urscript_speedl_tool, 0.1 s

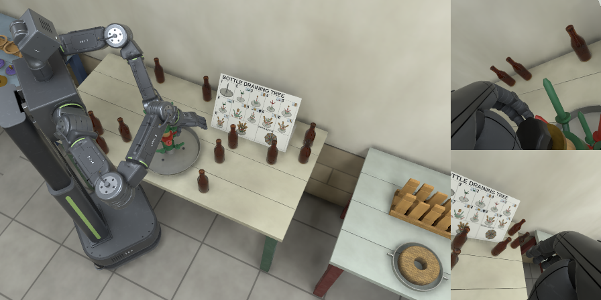R -146 1198 868, 0 100 0, 88 0 47, 81, tips 13 -10 103, 18 89 104, 3 90 105, -11 90 102, -24 88 86. L -309 1419 1117, 0 100 0, 13 0 -99, 37, tips 13 -14 105, 20 -64 106, 5 -63 106, -8 -34 55, -18 -32 50. Base. Camera 1727, -1 84 54, 100 1 0

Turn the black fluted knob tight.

speedl(in_tool([0.000, 0.000, 0.000, 0.00, 0.00, 0.00]), a=5) # right
rq_move(0) # right
set_thumb([0.000, 0.000, 0.000]) # right
set_index([0.000, 0.000, 0.000]) # right
set_middle([0.000, 0.000, 0.000]) # right
set_ring([0.000, 0.000, 0.000]) # right
set_little([0.000, 0.000, 0.000]) # right
speedl(in_tool([-0.003, 0.005, 0.004, 0.04, 0.02, 0.52]), a=5) # left
rq_move(195) # left
set_thumb([0.000, -0.027, 0.001]) # left
set_index([0.000, 0.041, 0.001]) # left
set_middle([0.000, -0.029, 0.001]) # left
set_ring([0.000, 0.000, 0.000]) # left
set_little([0.000, 0.000, 0.000]) # left
set_base([0.000, 0.000, 0.00])
